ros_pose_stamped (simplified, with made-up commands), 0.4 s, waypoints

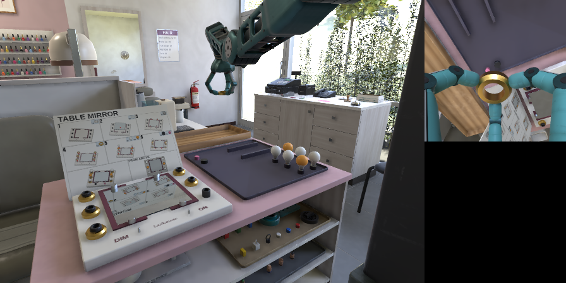R 690 -200 303, 0 0 -100, -60 80 0, 43, tips 0 -32 138, 25 14 136, -25 14 136. Base. Camera -177 359 427, 82 -48 -30, -51 -86 -2
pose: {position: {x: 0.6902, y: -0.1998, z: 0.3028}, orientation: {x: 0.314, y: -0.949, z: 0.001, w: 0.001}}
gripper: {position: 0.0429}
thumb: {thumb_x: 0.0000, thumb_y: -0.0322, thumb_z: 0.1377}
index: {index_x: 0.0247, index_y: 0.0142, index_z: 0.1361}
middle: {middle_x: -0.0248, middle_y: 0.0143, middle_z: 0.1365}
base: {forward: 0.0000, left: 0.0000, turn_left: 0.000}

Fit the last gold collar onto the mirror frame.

pose: {position: {x: 0.5918, y: -0.1109, z: 0.2253}, orientation: {x: 0.268, y: -0.963, z: -0.001, w: 0.000}}
gripper: {position: 0.0284}
thumb: {thumb_x: 0.0000, thumb_y: -0.0264, thumb_z: 0.1350}
index: {index_x: 0.0196, index_y: 0.0102, index_z: 0.1333}
middle: {middle_x: -0.0193, middle_y: 0.0101, middle_z: 0.1338}
